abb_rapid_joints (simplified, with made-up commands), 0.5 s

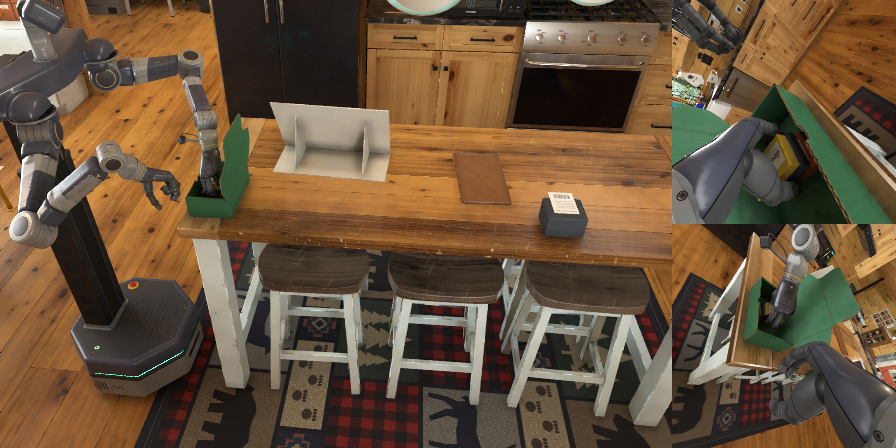R joints 72 58 -65 113 79 -87 -36, 413 -242 163, 19 -10 -98, 47 88 0, 39, tips 15 20 124, 24 74 125, 6 74 125, -10 40 66, -22 39 60. L joints 29 82 -107 87 93 -36 -41, 478 5 40, 26 3 -97, -1 100 3, 50, tips 16 -11 124, 24 -76 125, 7 -76 126, -10 -43 56, -22 -42 51. Torso joints 656. Base. Camera 1121 -1545 1170, -11 77 -62, 99 13 -2
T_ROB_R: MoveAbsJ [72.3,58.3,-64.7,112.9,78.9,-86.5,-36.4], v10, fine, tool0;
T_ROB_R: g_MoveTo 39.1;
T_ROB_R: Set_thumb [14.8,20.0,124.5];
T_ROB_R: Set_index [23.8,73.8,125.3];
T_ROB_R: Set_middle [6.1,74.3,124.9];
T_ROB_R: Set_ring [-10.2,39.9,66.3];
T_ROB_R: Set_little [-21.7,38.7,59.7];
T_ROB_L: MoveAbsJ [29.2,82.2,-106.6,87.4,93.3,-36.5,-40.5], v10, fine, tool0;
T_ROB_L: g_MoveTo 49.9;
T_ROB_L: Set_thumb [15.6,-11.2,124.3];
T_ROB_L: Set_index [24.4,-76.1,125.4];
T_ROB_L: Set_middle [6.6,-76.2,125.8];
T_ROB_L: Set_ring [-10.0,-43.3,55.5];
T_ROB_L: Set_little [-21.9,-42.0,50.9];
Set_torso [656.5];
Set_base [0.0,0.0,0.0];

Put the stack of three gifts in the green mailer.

T_ROB_R: g_MoveTo 38.6;
T_ROB_R: Set_thumb [14.8,19.5,124.8];
T_ROB_R: Set_middle [5.6,73.8,125.1];
T_ROB_R: Set_ring [-10.3,39.8,66.2];
T_ROB_R: Set_little [-21.5,38.6,59.7];
T_ROB_L: MoveAbsJ [29.1,80.2,-107.7,86.3,92.0,-35.3,-41.2], v40, fine, tool0;
T_ROB_L: g_MoveTo 35.2;
T_ROB_L: Set_thumb [18.3,-45.3,117.2];
T_ROB_L: Set_index [22.6,-59.3,121.6];
T_ROB_L: Set_middle [5.8,-60.4,120.8];
T_ROB_L: Set_ring [-10.2,-43.6,55.3];
T_ROB_L: Set_little [-21.5,-42.0,51.0];
Set_base [0.1,0.0,0.0];
